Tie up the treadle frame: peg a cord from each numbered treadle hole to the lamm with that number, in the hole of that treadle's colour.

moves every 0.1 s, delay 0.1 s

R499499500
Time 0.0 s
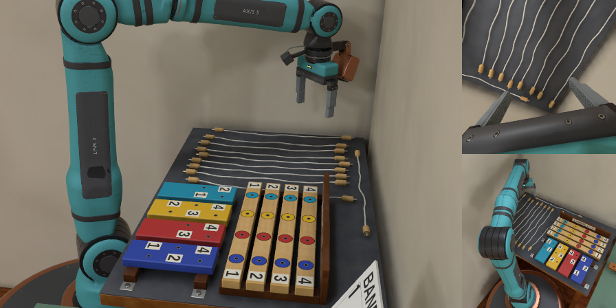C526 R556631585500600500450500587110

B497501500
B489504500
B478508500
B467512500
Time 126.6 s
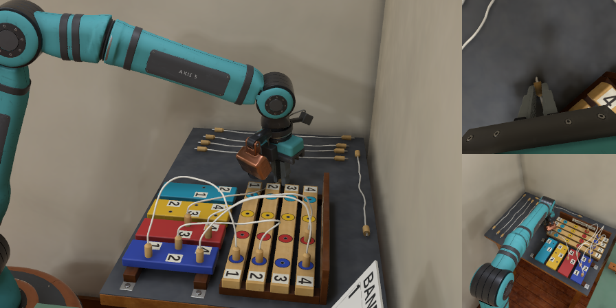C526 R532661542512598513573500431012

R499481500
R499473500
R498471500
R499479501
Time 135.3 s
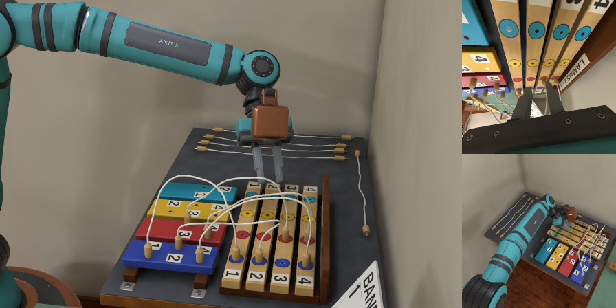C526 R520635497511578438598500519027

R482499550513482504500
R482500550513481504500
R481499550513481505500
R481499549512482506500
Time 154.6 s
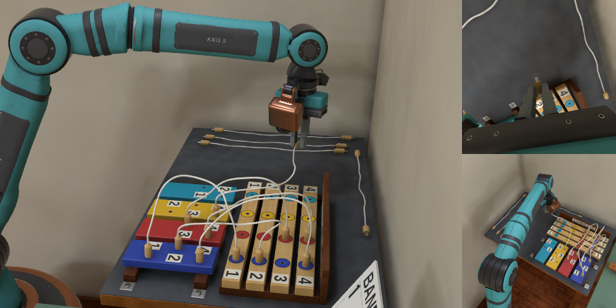C526 R540636540497600493590500457012

R499490454480489507500
R499494452480489507500
R499496450480489506500
R499498450480488505500
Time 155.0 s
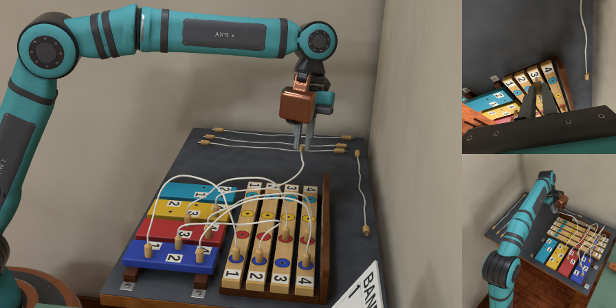C526 R540631524490595470595500469012

R499500449479488504500
R499500450479488503500
R500502450479489503500
R499505451479489502500
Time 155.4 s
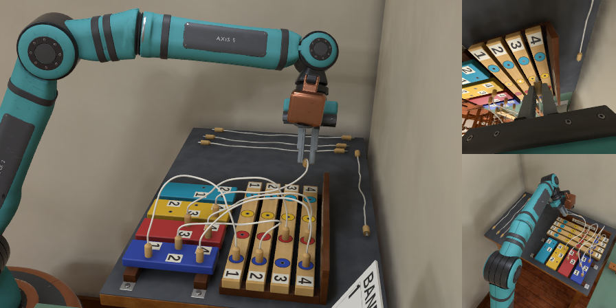C526 R540631506491584446599500483012

R499516455480489501500
R499526462482490501500
R499531473486492500500
R500529484490494500500
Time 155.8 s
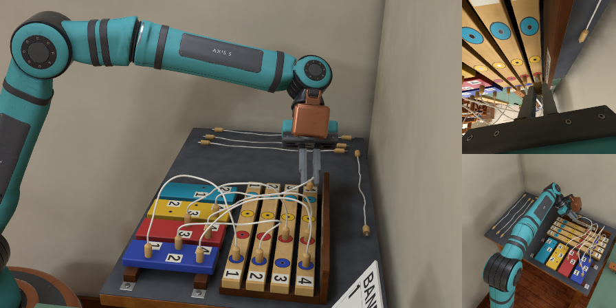C526 R540636489497568427600500496012

R499518493
R499508498
hold
hold
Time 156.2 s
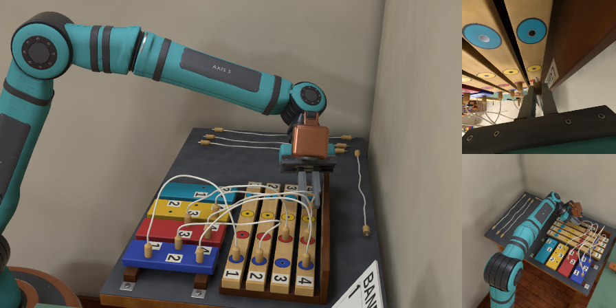C526 R541644485501562421600500501012

hold
R498503501
R498507501
R499510502
R499509501
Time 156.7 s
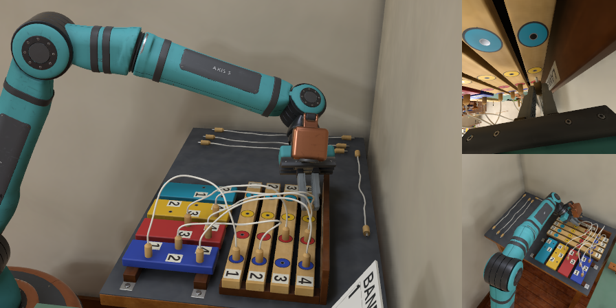C526 R540646485501562421600500501012

R499507500
R499504498
R499502500
R499503501
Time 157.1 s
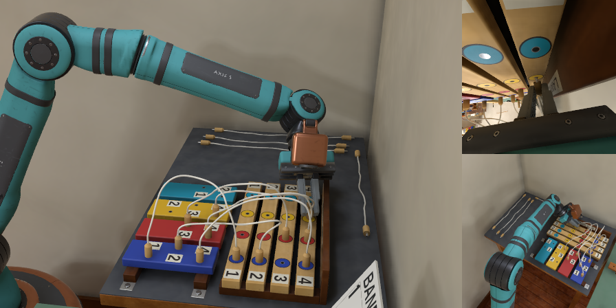C526 R541648485501562421600500501012

R499503503
R499502503
R498502505
R498501506
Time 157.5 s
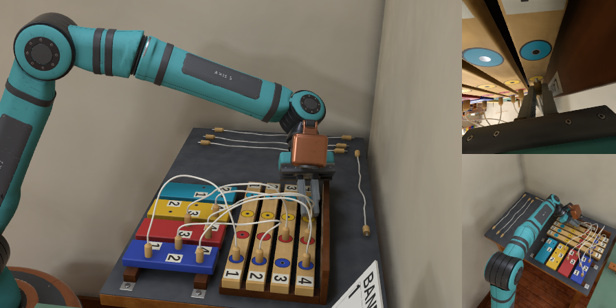C526 R541649486501561421600500501012

R498501507501500500500
R498500509
R499500510
R499500509
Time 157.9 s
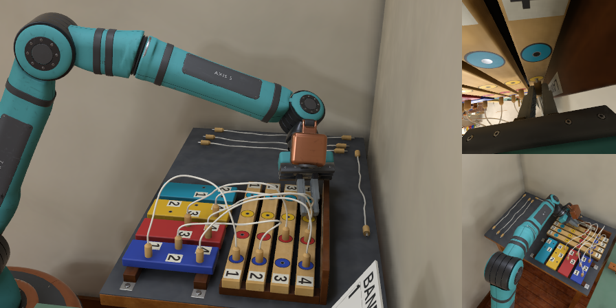C526 R541649486501560420600500501013

hold
R498500502
hold
hold
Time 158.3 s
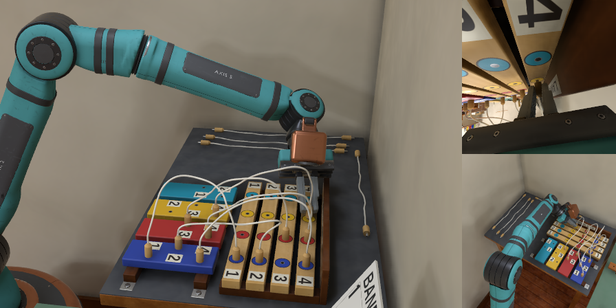C526 R541649489501561421600500501013

R499500500
hold
hold
hold
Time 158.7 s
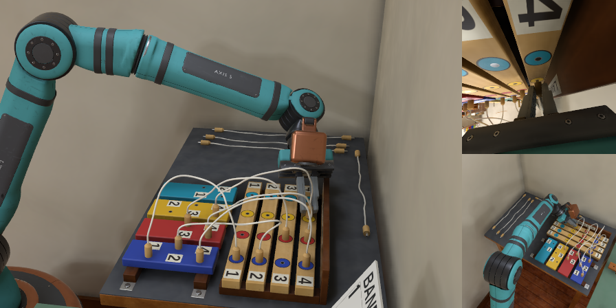C526 R541649489501561421600500501013

R499503500
R499506500
R499510500
R499511500
R499510499
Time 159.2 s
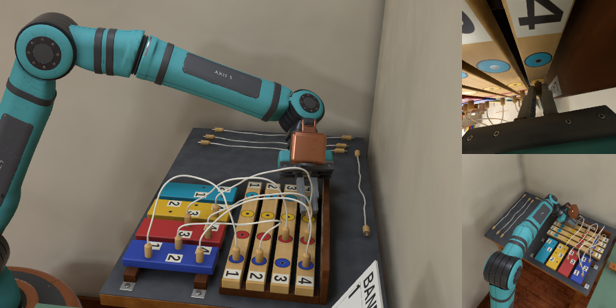C526 R541650489501561421600500501013

hold
hold
R499507499
hold
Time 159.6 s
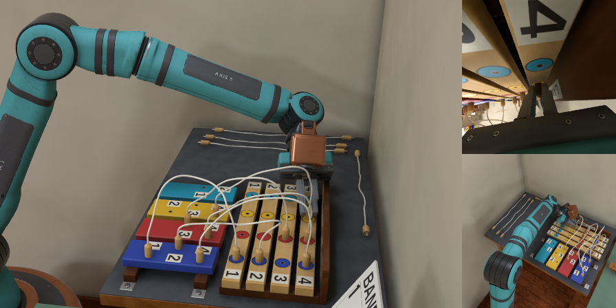C526 R541650489501560420600500501013

R499506499
R499501499
R499497500
R499496500
hold
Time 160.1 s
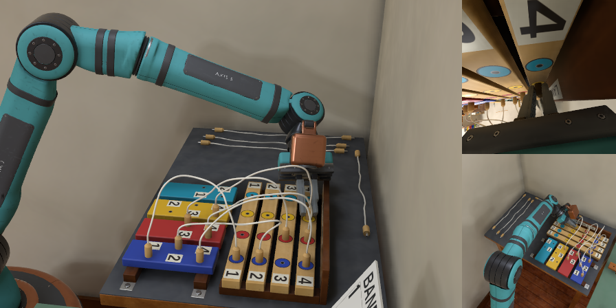C526 R541650489500561421600500501013

hold
R498496500500500499510
R498496500500500499508
hold
